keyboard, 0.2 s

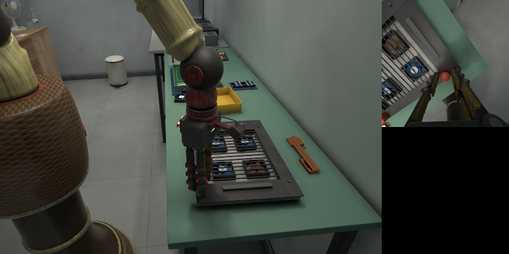R 16 434 462, 0 100 0, -51 0 -86, 36. Camera 493, -1 52 85, 100 3 0

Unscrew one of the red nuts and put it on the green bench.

> e3 z6
